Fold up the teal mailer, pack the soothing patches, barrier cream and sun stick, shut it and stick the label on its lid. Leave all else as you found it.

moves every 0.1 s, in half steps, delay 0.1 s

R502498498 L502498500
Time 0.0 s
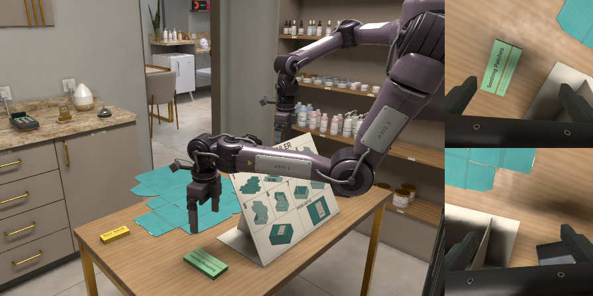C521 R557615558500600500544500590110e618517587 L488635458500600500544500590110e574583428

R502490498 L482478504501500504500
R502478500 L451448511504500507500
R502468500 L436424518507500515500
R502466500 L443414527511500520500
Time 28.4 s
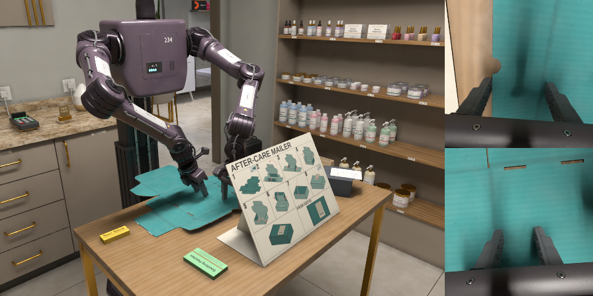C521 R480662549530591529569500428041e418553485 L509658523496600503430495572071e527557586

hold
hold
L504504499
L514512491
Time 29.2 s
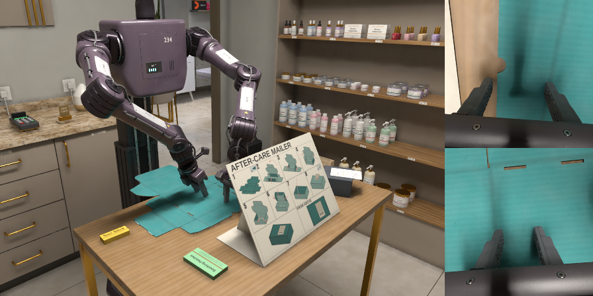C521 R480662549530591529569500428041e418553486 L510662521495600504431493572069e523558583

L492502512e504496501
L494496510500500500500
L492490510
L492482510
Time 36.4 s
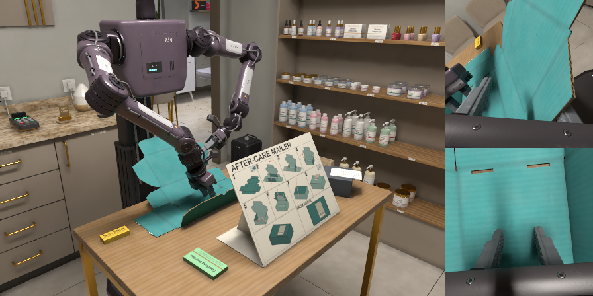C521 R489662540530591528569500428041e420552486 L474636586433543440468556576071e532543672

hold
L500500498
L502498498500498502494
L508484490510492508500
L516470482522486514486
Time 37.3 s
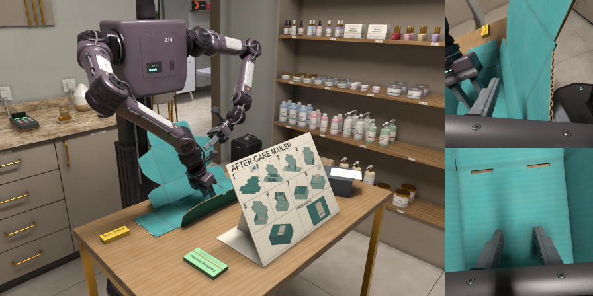C521 R489662540530591528569500428041e420552486 L479628580435547441452535581049e532538674

L518466461527482512500
L519468459527482512482
L523470448527480510500
L526472441524478507476
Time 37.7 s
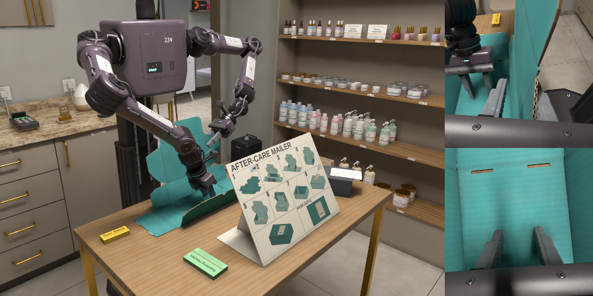C521 R489662540530591528569500428041e420552486 L483621572438554443439513578024e533537673

L512480462516486507500
L500494490510496506500
hold
L493496497
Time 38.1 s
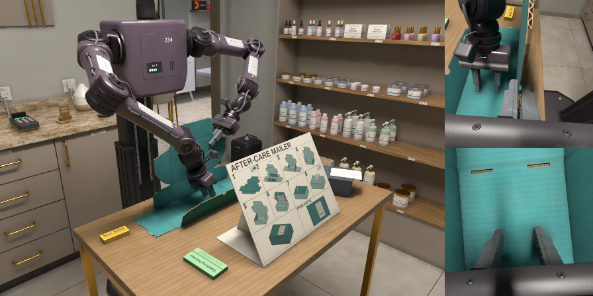C521 R489662540530591528569500428041e420552486 L487618565441559445431498572003e535540669

L493498497
R496514501500498500500 L495502495
R491492498500490498500 L495502495
R486472493499480496497
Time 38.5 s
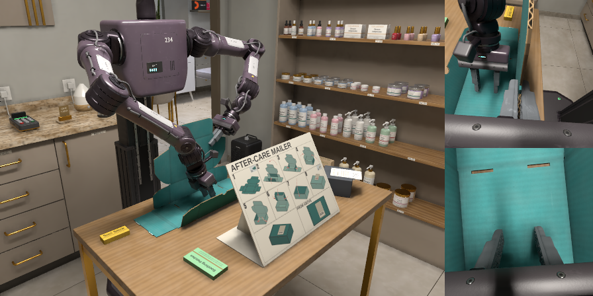C521 R489662540529591528569500428041e420552486 L487618565441559445431498572003e535540669

R483468489501470494500
R477482489499466494495
R477490489499464494500
R478492486498464492500e486492493
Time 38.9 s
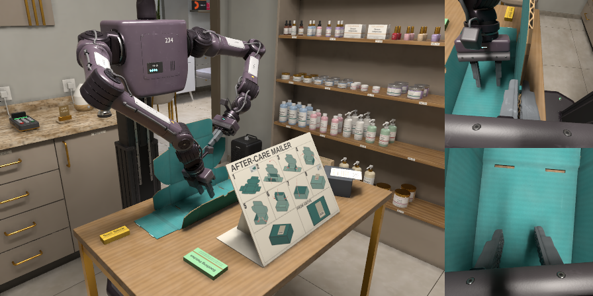C521 R485658538526591533582497443037e418546483 L486618564441559445431499572003e535540669

R478494486498466492500
R477494487499466494500
R476494485499464494500
R478494486499464494496
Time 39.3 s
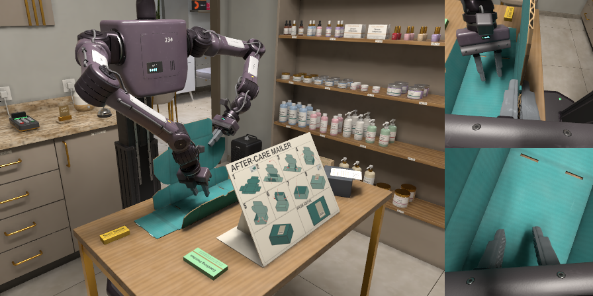C521 R480656535521590539595491471036e416542481 L486618565441559445431499572003e535540669

R478492486499464494500e497490497
R477492487501464494495e491496496
R476494485500466492500e489500496
R473494481498466492507e485498495
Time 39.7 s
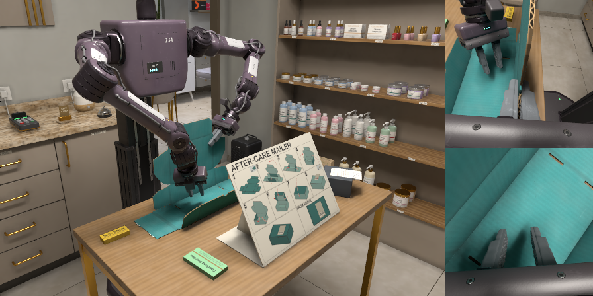C521 R476655532514589543599487495031e415541481 L486618565441559444431499572003e535540669

R455496471498466492500e475496491
R437500459500466490518e452498486
R423502448500466490500e433506486
R413504442500466490517e426502488
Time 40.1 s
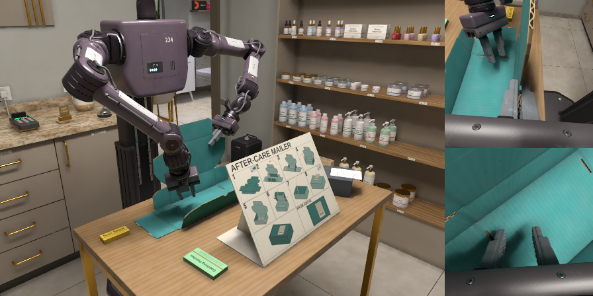C521 R467654526509589545596480521042e407540478 L486618565441559444431499572003e535540669

R411504440499466488500e428498492
R411504440499466488511e429494495
R411504442502468489500e434498500 Le505498493
R418504445500470490500e447496502
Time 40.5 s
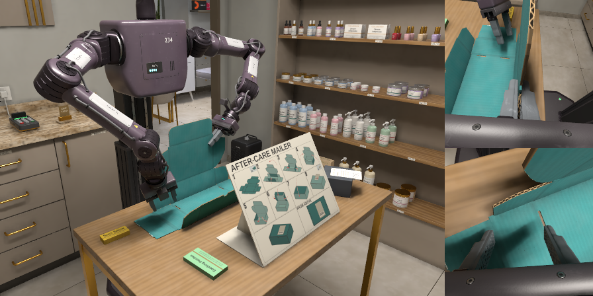C521 R447655513505589546585472545070e390540477 L486618565441559445431499572003e535540669

R449502466501480494500
R483500489
hold
hold
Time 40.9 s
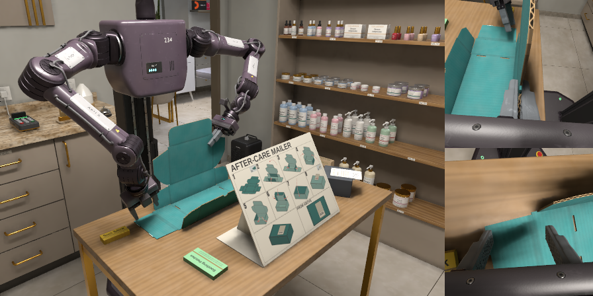C521 R436655505502588548576467557070e383539477 L486618565441559445431499572003e535539669

hold
hold
R500500500
hold
hold
